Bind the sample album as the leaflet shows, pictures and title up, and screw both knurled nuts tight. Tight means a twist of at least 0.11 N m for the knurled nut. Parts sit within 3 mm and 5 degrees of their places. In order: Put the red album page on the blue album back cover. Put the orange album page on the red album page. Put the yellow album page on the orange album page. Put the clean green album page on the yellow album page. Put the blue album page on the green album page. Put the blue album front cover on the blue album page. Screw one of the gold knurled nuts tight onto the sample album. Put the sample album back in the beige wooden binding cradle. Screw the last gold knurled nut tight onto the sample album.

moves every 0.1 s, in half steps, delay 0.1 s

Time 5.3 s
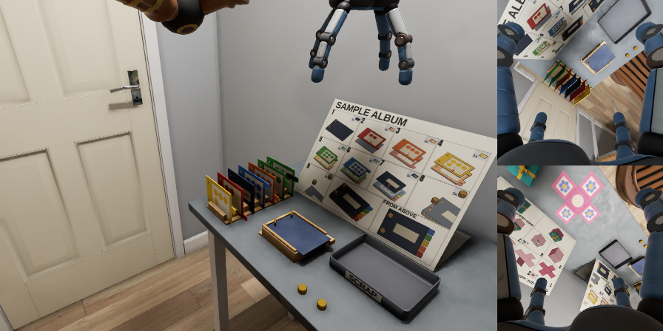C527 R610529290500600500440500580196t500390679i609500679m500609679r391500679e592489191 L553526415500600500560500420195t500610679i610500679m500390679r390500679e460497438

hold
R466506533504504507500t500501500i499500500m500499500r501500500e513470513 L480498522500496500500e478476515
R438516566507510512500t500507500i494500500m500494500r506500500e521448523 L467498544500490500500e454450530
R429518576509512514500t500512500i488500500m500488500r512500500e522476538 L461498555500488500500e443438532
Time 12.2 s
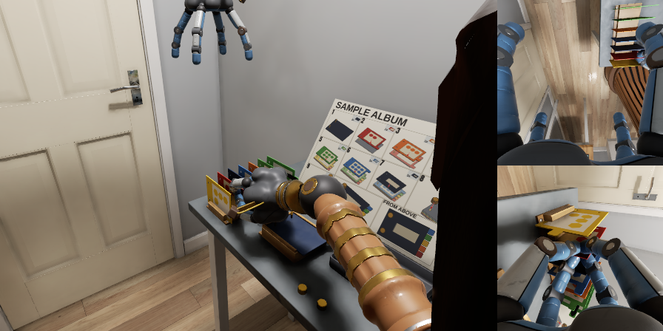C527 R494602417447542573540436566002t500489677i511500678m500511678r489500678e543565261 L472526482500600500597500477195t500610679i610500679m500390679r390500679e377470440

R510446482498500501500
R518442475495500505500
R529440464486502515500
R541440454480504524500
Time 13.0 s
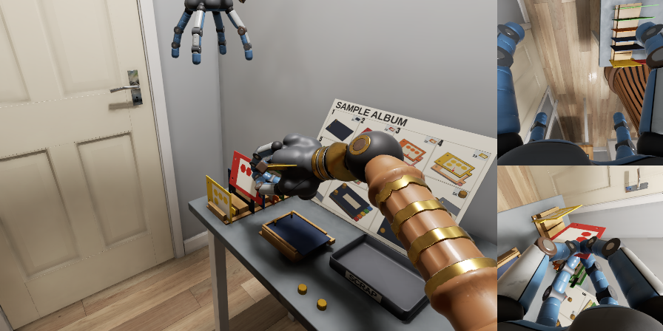C527 R508578402440545567555462574002t500489677i511500678m500511678r489500677e554560250 L472526482500600500597500477195t500610679i610500679m500390679r390500679e377471440

R546480459475502527500
R547496466475502529500
R548508470475504529500i470501478r529498479
R548514472475504527500
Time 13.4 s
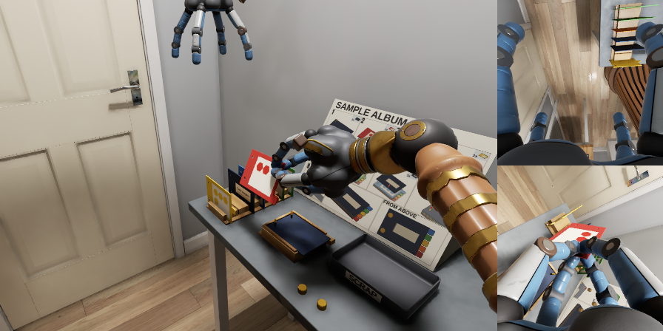C527 R518575394433544560563489577002t500489677i510499678m500511678r489500677e558558247 L472526482500600500597500477195t500610679i610500679m500390679r390500679e377470440

R547518474475502527500
R545520473475502527500
R545520473475504527500e518488504
R546520472475504527500e519486505
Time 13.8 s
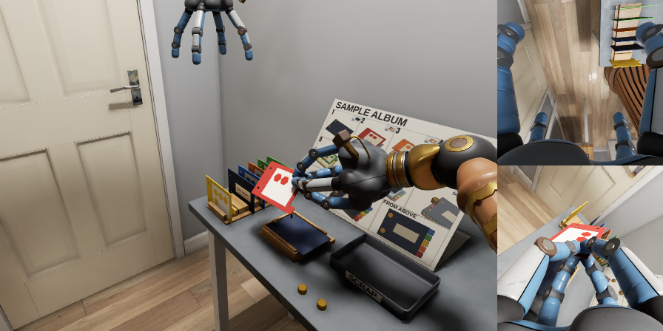C527 R529579388426540554564518574002t500489677i510499678m500511678r489500678e560556247 L472526482500600500597500477195t500610679i610500679m500390679r390500679e377471440

R546522472476504525500
R543524475476504525500
R540528478474504525500
R535536481474504525500
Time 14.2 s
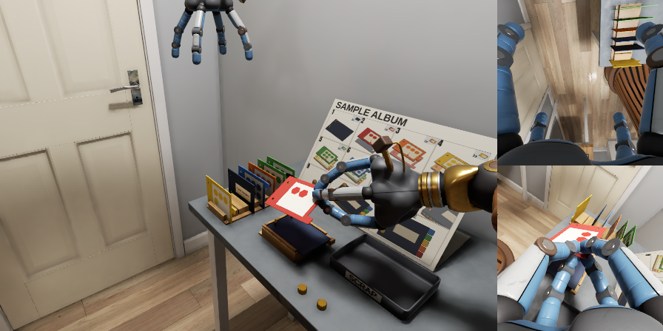C527 R537584383421535550561541567002t500489677i510499678m500511678r489500678e562555248 L472526482500600500597500477195t500610679i610500679m500390679r390500679e377470440

R530544486475506527500
R523552491475506527500
R518560494476504525500i471502478m502470478r529497479e507488543
R515556497479504522500
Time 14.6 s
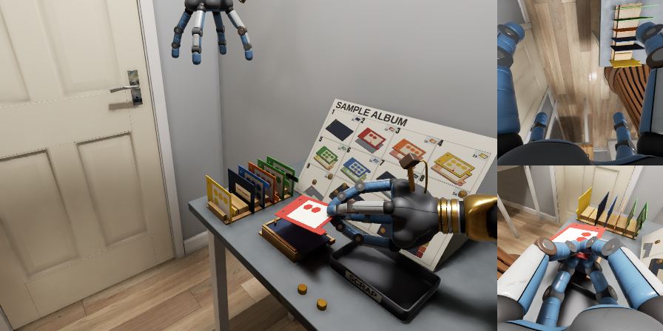C527 R544593381416528547552565555002t500489677i510499678m500511678r489500677e562554253 L472526482500600500597500477195t500610679i610500679m500390679r390500679e377471440

R507532497487502513500
hold
hold
hold
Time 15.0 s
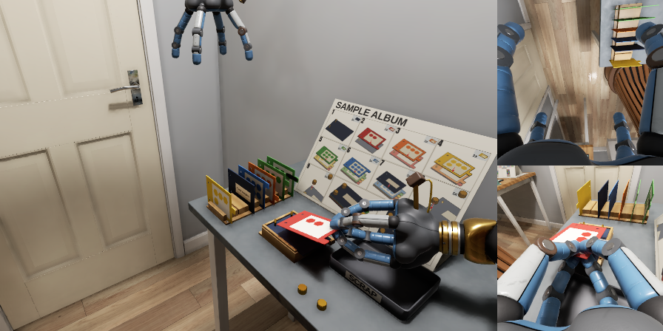C527 R546601380414523546545576546002t500489677i510499678m500510678r489500677e563552258 L472526482500600500597500477195t500610679i610500679m500390679r390500679e377470440

R491502510499502498500
R484504523
R482502525499500498500
R484502523499500498500
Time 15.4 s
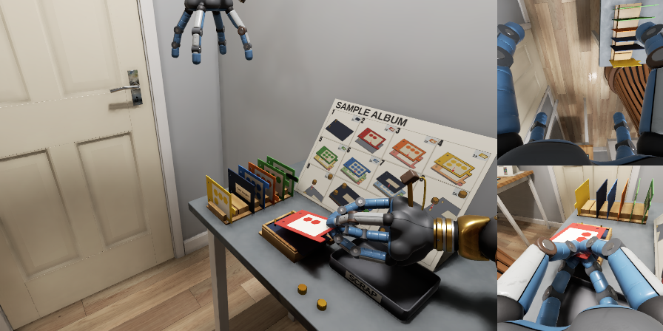C527 R544602384415524546546576545002t500489677i510499678m500510678r489500677e562552261 L472526482500600500597500477195t500610679i610500679m500390679r390500679e377470440

R488500518t500520486m503470478r529496479
R489500510
R495500503498502500500
R498502501
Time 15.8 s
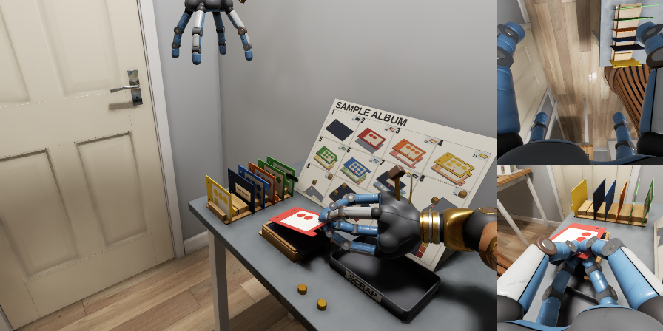C527 R541602388415526546547576545001t500489677i510499678m500510678r489500677e562552264 L472526482500600500597500477195t500610679i610500679m500390679r390500679e377470440

R498502500
R499504498
R499504496
hold
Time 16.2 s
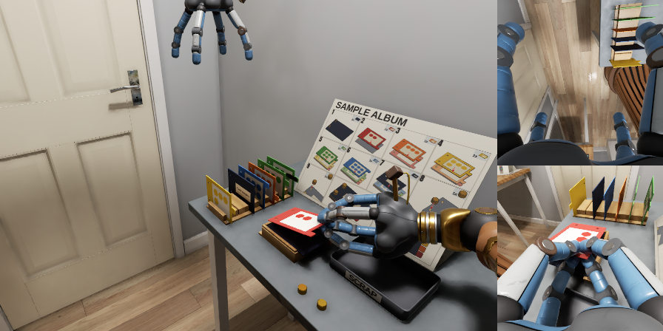C527 R541603388415526546547577544001t500489677i510499678m500510678r489500677e562552264 L472526482500600500597500477195t500610679i610500679m500390679r390500679e377470440

R499500496
R500500498
R500500500499500498500i471503479r528495479
R498500500495500495500
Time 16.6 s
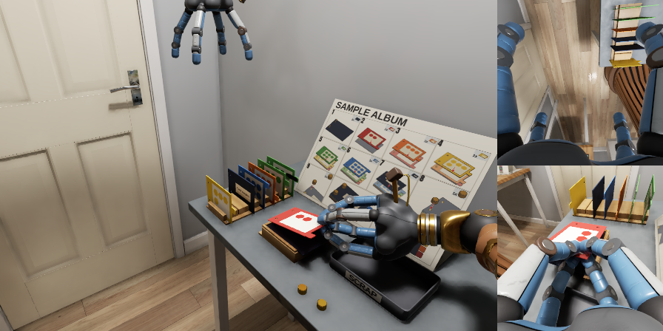C527 R541604388415526546547577544001t500489677i510499678m500510678r489500677e562552265 L472526482500600500597500477195t500610679i610500679m500390679r390500679e377470440

R496498499493500494500
R496498499493500494500e513488505
hold
hold
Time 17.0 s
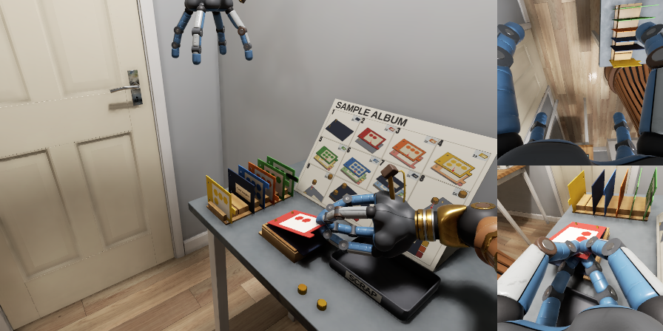C527 R541604389416531544550577540001t500489677i510499678m500510678r489500677e564550264 L472526482500600500597500477195t500610679i610500679m500390679r390500679e377470440

hold
hold
Rt500511494i484502491m502484490r515497491
Rt500501500i499500500m500499500r501500500
Rt500499500i501500500m500501500r499500500
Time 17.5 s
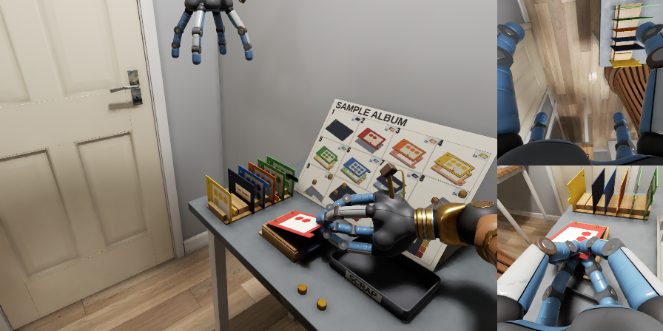C527 R541604389416532545550577540002t500489678i511499678m499511678r489500678e564551264 L472526482500600500597500477195t500610679i610500679m500390679r390500679e377470440

Rt500499499i501500499m500501499r499500499
Rt500499499i502500499m501501499r499499499
Rt500498499i502500499m501502499r498499499
Rt500491500i509501500m501509500r491499500
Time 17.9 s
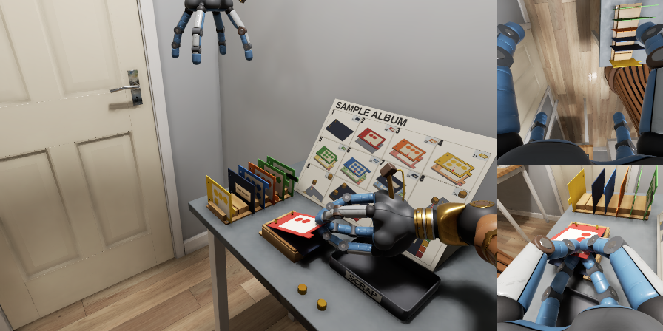C527 R541604389416531545550577540008t500486678i514499678m499514678r486501678e564551264 L472526482500600500597500477195t500610679i610500679m500390679r390500679e377470440

Rt500488501i512501501m501511501r489499501
Rt500492501i509501501m500508501r492500501
Rt500498501i504500501
R501498494495500497500
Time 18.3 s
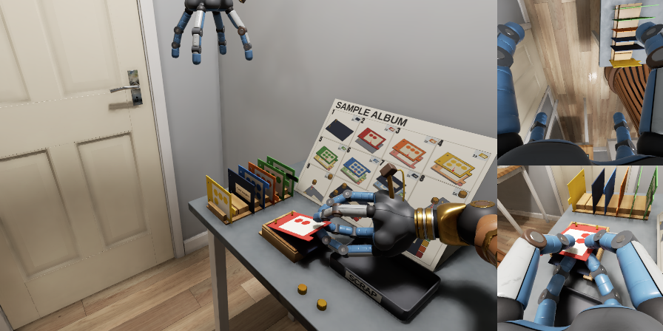C527 R541604389416531545550577540028t500476679i524500678m500523679r476500678e564551264 L472526482500600500597500477195t500610679i610500679m500390679r390500679e377470440

R505498489484500488500
R510500482479500485500
R514502476483500486500
R518502473484500488500
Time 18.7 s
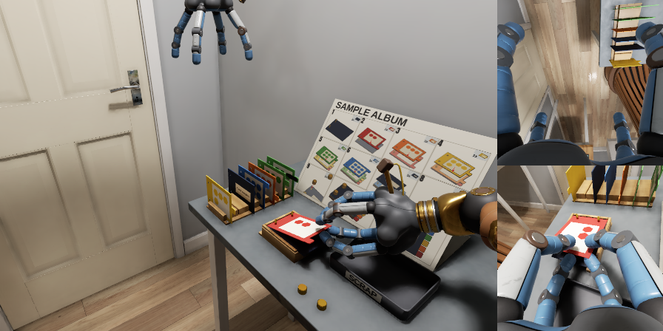C527 R543605385420545540558576530027t500477679i524500679m500523679r476500679e568548261 L472526482500600500597500477195t500610679i610500679m500390679r390500679e377470440

R519498472484500490500
R513482478495496487500t500501500i499500500e525478487
R502456492514492483500t500505498i494500497m500494497r506500497e522482483
R492444506525490481500t500502500i498500500m500498500r501500500
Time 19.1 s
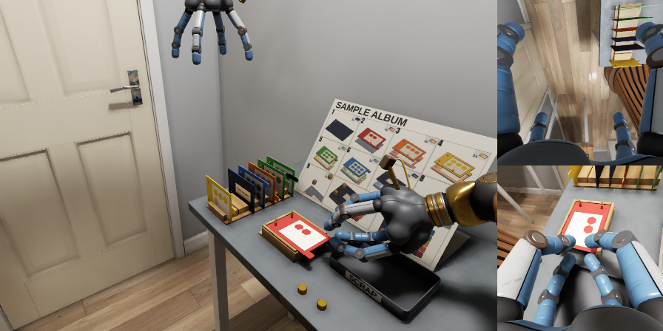C527 R546601382424554538565570530025t500478678i522500678m500522678r477500678e573544256 L472526482500600500597500477195t500610679i610500679m500390679r390500679e377470440

R487452513527488480500t500502499i497500499m500497499r503500499
R485464519527488480500t500506497i491500496m500492496r508500496
R484474523527490480500t500499501i501500501m500501501r498500501
R482482527527490480500t500502499i497500499m500497499r502500499
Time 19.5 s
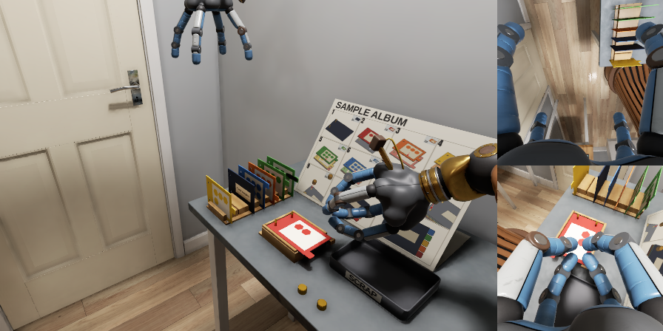C527 R543593387430557543571551549014t500483677i516500676m500517676r483500676e573544254 L472526482500600500597500477195t500610679i610500679m500390679r390500679e377470440

R481486528529490480500t500505498i493500497m500493497r506500497
R481490530529490482500t500499500i502500501m500502501r497500501e495504511
R481492530527490482500t500500501i499500500m500499500r500500501
R483492531527490480500t500495503i507500504m500507504r495500504
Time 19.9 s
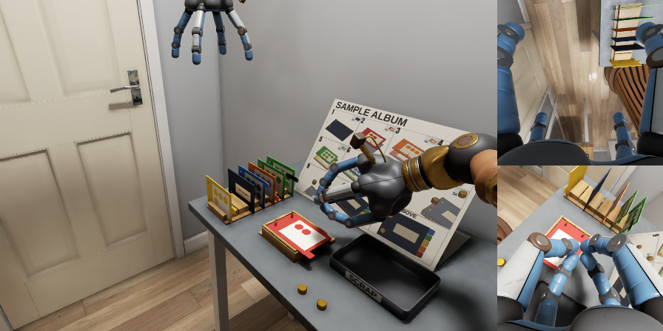C527 R539591394435558549572528563014t500483677i516500676m500516676r481500676e572545256 L472526482500600500597500477195t500610679i610500679m500390679r390500679e377471440

R481492530527490480500t500497502
R481492530527490480500
R483492531529492480500
R483494529529492480500
